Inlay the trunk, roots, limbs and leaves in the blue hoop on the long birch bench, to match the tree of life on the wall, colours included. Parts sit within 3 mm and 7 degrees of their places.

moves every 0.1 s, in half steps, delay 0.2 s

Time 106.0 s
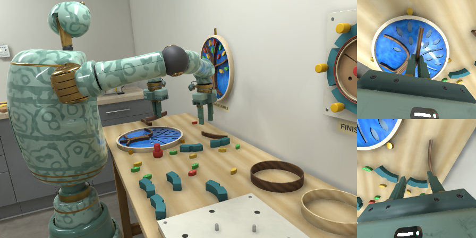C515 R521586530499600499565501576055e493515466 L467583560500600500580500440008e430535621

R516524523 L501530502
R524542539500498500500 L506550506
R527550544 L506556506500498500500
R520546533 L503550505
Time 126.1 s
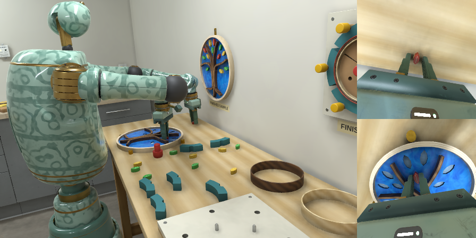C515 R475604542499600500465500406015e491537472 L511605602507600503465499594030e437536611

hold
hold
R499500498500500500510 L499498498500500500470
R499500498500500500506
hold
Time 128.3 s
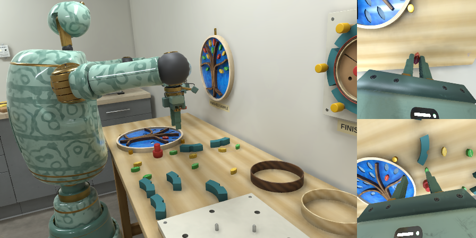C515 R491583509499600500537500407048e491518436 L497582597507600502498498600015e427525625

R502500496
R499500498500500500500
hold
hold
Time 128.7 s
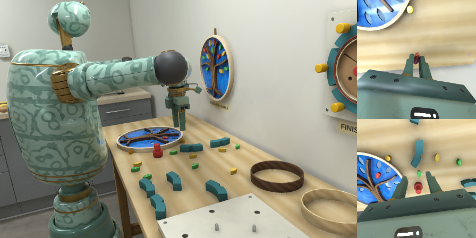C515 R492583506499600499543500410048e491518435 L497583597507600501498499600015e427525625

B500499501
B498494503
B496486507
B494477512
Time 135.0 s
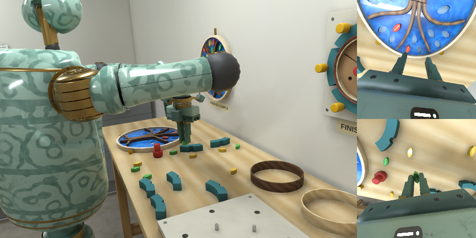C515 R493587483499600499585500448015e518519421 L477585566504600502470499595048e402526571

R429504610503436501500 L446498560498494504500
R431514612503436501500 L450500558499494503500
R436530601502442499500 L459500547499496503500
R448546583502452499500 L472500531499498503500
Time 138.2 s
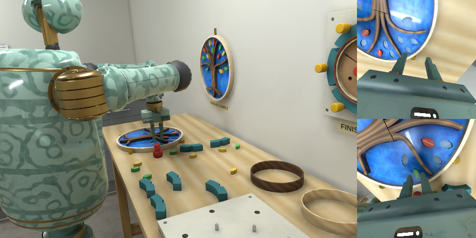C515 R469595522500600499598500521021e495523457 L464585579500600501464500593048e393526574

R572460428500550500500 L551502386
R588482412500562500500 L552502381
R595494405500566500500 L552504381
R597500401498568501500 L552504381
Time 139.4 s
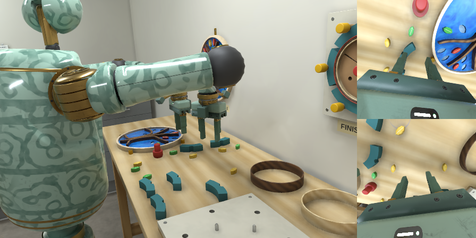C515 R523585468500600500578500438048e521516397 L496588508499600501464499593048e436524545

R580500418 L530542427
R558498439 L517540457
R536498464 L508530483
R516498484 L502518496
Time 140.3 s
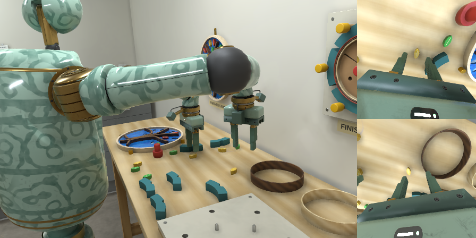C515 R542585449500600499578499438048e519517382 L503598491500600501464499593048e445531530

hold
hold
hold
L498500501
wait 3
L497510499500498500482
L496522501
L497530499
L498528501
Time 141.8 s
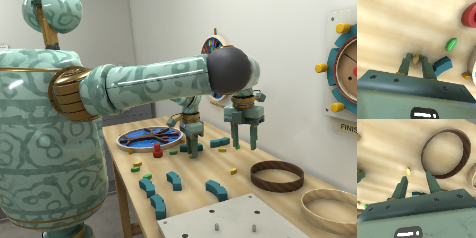C515 R542585449500600499578499438048e519517382 L502605491499600501463499593030e444535530

hold
hold
L499498498500500500470
hold
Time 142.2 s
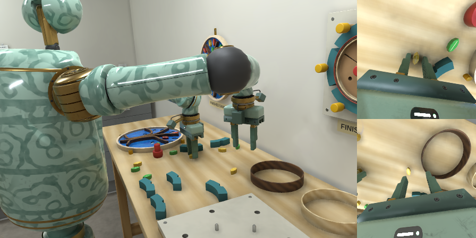C515 R542585449500600499578499438048e519517382 L502605491500600501463499593030e444536530

hold
hold
R493506500500502500500 L498484501
R482516505500506500500 L498454501
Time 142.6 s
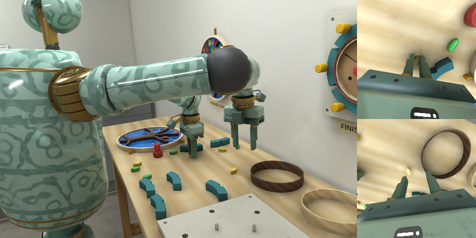C515 R542585449500600499578499438048e519517382 L502605491500600501463499593015e444535530

R470532508501510502500 L497428507
R458548514501514502500 L493418522500498500500
R462554511498512501500 L486430548501496502500
R475546510498508501500 L479450579499492503500
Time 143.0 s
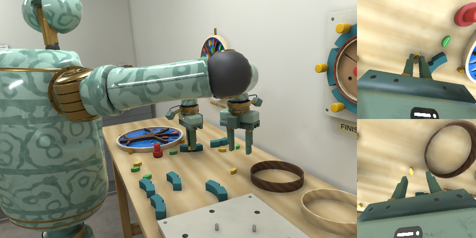C515 R536592451499600500574500433048e519520383 L502593493500600501463499593015e443528533

R488530503 L471474604498490501500
L466488622500488500500
L463498624501488502500
R500498500 L462500627501488502500
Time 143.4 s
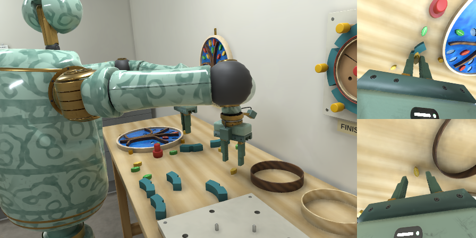C515 R533599452499600499571500430048e520523384 L497586513500600500457500590015e434523547

L464500626500488500500
L465500627500488500500
L464504626501488502500
L463512624501488502500
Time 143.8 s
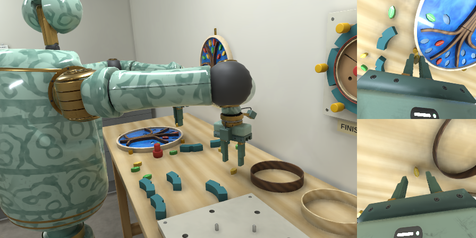C515 R533599452499600499572500430048e520523384 L489586539500600500449500586015e421524560

L466528614502490499500
L472546594502492499500
L482554563503494501500
L491546530
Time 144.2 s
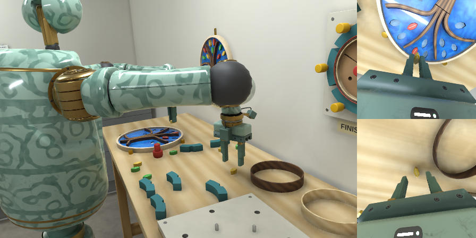C515 R533599452499600499572500430048e520523384 L482592562500600500443500582015e411528566

L498528511
L498512504
hold
L499500498
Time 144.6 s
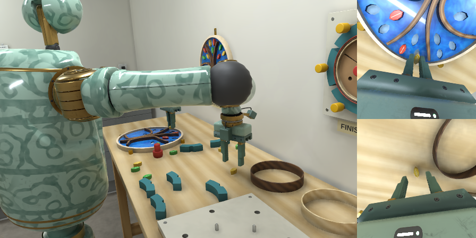C515 R533599452499600499572500430048e520523384 L481598567499600501442499581015e411532566

hold
hold
hold
hold
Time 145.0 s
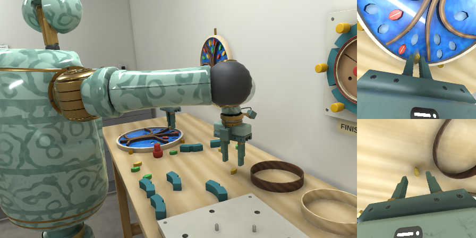C515 R533599452499600499572500430048e520523384 L481598567499600501442499581015e411532566

R500510500502502499482 L499508498497498499500
R502524499 L498518497
R502530499 L499522498500498500500
R500528500 L500516500
R497520499 L500514500
R497514499 L499512498
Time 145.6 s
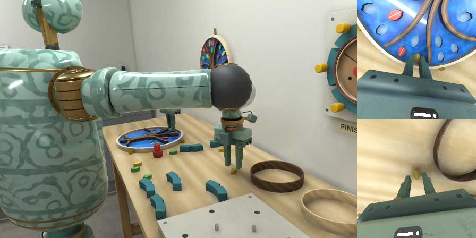C515 R533603452499600499571500429030e520526385 L481602566499600500441500581015e411534566

hold
L499504498
hold
hold
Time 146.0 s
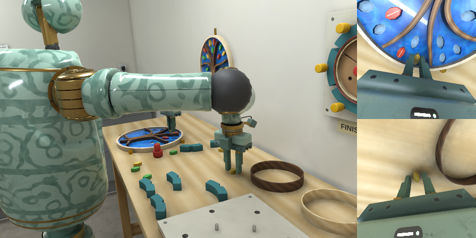C515 R533606452499600500571500430030e520527385 L481603566499600500441499581015e411535566

L500500500
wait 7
R500500500500500500470 L500500500500500500510
L500500500500500500506
hold
hold
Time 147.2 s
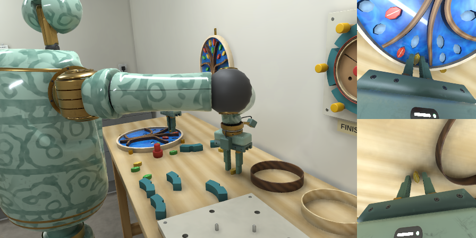C515 R533606452499600500571500429015e520527385 L482604566499600500441499581025e411535566

R499492498 L499492498
R499464498 L499470498
R499434498500498500500 L499446496
R497416502500490500500 L498430482500502500500
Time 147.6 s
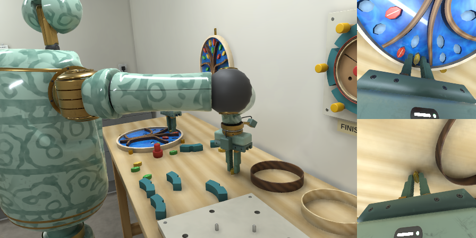C515 R533605452499600499571500430015e520526384 L482603566499600500441500581021e411534566

R496418505500478500500 L500428464500506500527
R496436512500458500500 L503442433500512500500
R494462516500442500500 L503466404500518500500
R495484521500430500500 L504484384500522500500
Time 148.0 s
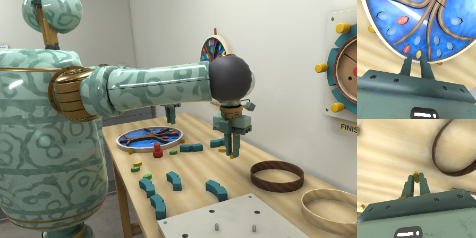C515 R533589453500600500579500438015e519518384 L482589561500600500443500582048e411526566

R495494521500424500500 L503494372498522501500
R493498522500420500500 L504498370498522501500
R494500523500420500500 L504500370500522500500
R494500523500420500500 L505508371500522500500
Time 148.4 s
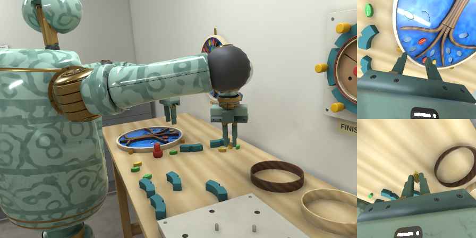C515 R532586457499600500599501484015e520516388 L482586537500600500456499590048e418524562

R493500522502422499500 L504520377498522501500
R493498519502426499500 L502536395498520501500
R494498516500434500500 L502546421500514500500
R495498513500452500500 L500544454499508498500
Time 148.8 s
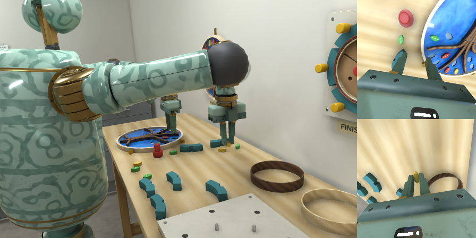C515 R531586462499600500592501540015e520514392 L483589511499600501471499596048e429525553

R497498509500472500500 L500534478
R498498504500486500500 L499518496
L500506500
hold
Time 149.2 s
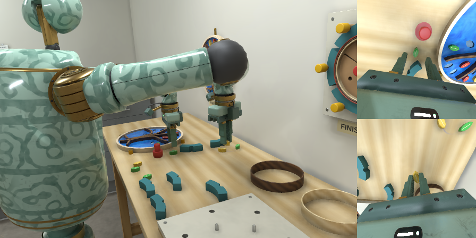C515 R530585464499600500575501566015e520513395 L483597503499600501476499597048e432530550

R500500500
hold
hold
hold
L499512498500500500482
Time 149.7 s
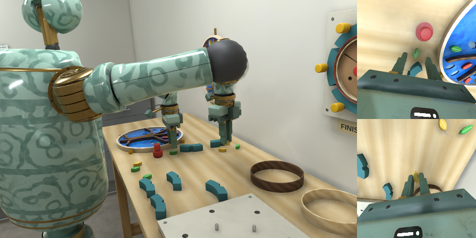C515 R530586464499600500574501567015e520513395 L484598503500600500476499597048e432530550

L499524498
L499530498
L499526498
L497522499
L500514500
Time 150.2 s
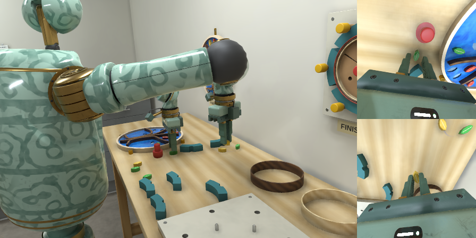C515 R530586464499600500575501567015e520513395 L484602503500600500476499597030e432534549

L500506500
hold
hold
L498498501501500502500
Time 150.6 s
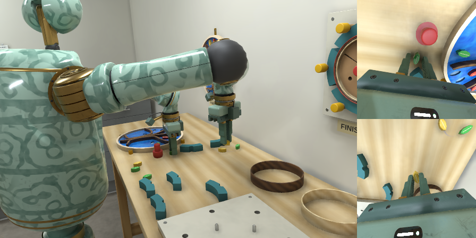C515 R530586464499600500575501567015e520513395 L484605502500600500476500597030e432535549

hold
L500500500500500500500
L499500498
hold
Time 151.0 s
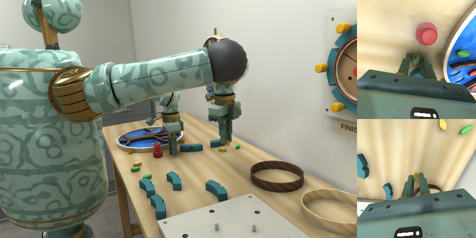C515 R530586464499600500575501567015e520513395 L484605503499600501476499597030e432535549

L499498498500500500470
L500498500
hold
hold
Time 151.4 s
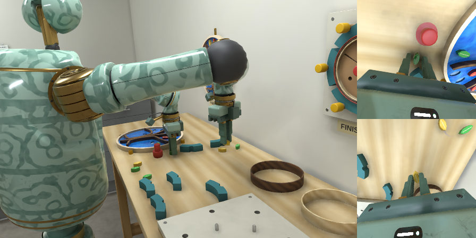C515 R530586464499600500575501567015e520513395 L484605503499600501476499597015e432535549

L499494498
L499470498
L499440503
L500422517500506500500
L500422536500514500500
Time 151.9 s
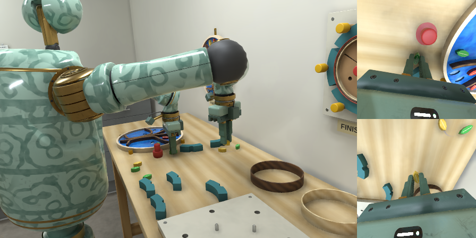C515 R530586464499600500575501567015e520513395 L484601503499600501476499597015e432531550

L501440569500526500500
L502462600500536500500
L502492621500542500500
L502514629500546500500
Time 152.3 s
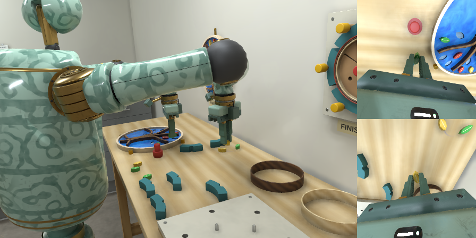C515 R530586464499600500575501567015e520513395 L484587513500600500489499599015e425525556

L503540611501540502500
L500554587503532501500
L500552550502520499500
L500538522502510499500
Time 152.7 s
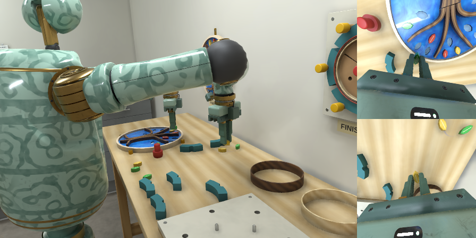C515 R530586464499600500575501567015e520513395 L485592537499600500519500598015e418533562

L499522506
hold
hold
hold
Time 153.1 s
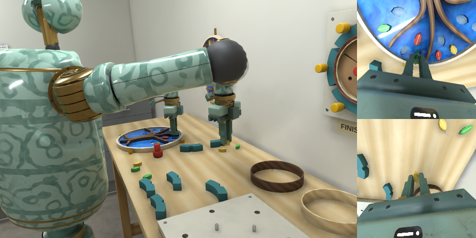C515 R530586464499600500575501567015e520513395 L485598542499600501526499597015e417536562

L500500500
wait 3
L500508500
L500518500
L500520500
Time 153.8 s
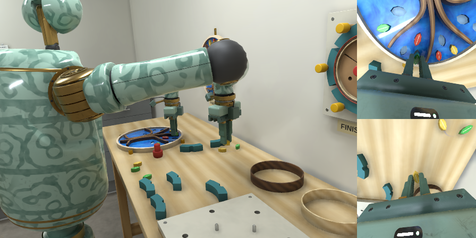C515 R530586464499600500575501567015e520513395 L485599542499600501526499597015e417537562

L500516500
L499514498
L499512498
L500508500
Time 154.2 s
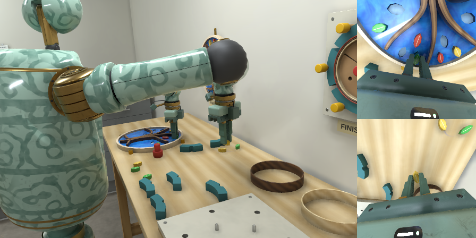C515 R530586464499600500575501567015e520513395 L485603542499600501526499597015e417539561

hold
hold
L500500500
hold
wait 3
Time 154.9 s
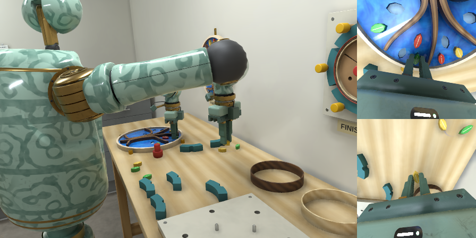C515 R530586464499600500575501567015e520513395 L485603542499600501526499597015e417539561

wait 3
L500498500500500500510
L500498500500500500506
hold
L499500498
L499494498
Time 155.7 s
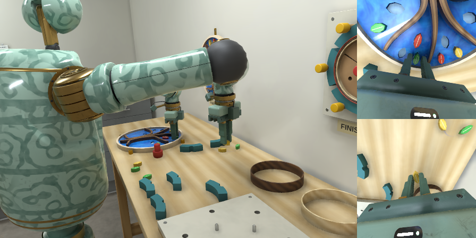C515 R530586464499600500575501567015e520513395 L485603542499600501526499597021e417539561

L499472498
L499446498500502500500
L494430487500510500500
L490428471500522500527
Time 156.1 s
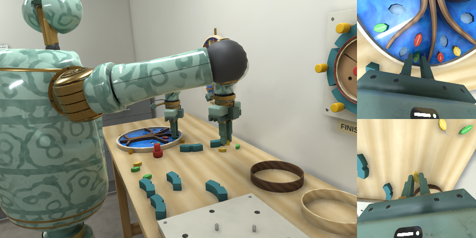C515 R530586464499600500575501567015e520513395 L485598542499600501526499597021e417536562

L485444442500542500500
L481466419500562500500
L477484402500576500500
L473494395498580501500
